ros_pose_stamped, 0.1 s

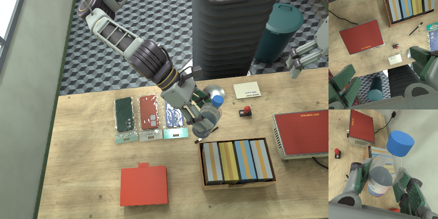R 650 -194 307, 44 61 -66, 90 -35 27, 59. L 584 85 396, 0 0 -100, 0 -100 0, 112. Camera 896 -257 897, -43 -9 -90, 5 99 -12
right_pose: {position: {x: 0.6498, y: -0.1943, z: 0.3066}, orientation: {x: -0.721, y: -0.559, z: -0.393, w: 0.115}}
right_gripper: {position: 0.0588}
left_pose: {position: {x: 0.5844, y: 0.0849, z: 0.3957}, orientation: {x: -1.000, y: 0.000, z: 0.001, w: 0.001}}
left_gripper: {position: 0.1120}

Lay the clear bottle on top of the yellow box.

right_pose: {position: {x: 0.6574, y: -0.1877, z: 0.3038}, orientation: {x: -0.685, y: -0.620, z: -0.375, w: 0.082}}
right_gripper: {position: 0.0490}
left_pose: {position: {x: 0.5841, y: 0.0849, z: 0.3958}, orientation: {x: -1.000, y: 0.000, z: 0.000, w: 0.001}}
